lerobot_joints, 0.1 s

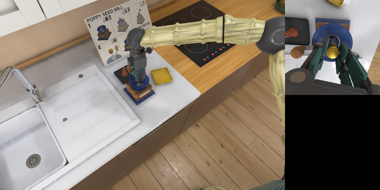R joints 136 20 31 78 144 72 142, 863 -203 159, -2 0 -100, -89 46 2, 27. Torso joints 530. Camera 469 263 908, 34 -43 -84, -78 -62 0
{"j1.pos": 136.3, "j2.pos": 19.7, "j3.pos": 30.6, "j4.pos": 77.8, "j5.pos": 144.4, "j6.pos": 72.3, "j7.pos": 141.7, "grip.pos": 24, "t1.pos": 529.7}

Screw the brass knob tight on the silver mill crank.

{"j1.pos": 136.1, "j2.pos": 19.5, "j3.pos": 30.7, "j4.pos": 77.5, "j5.pos": 143.8, "j6.pos": 72.7, "j7.pos": 140.5, "grip.pos": 36, "t1.pos": 529.7}
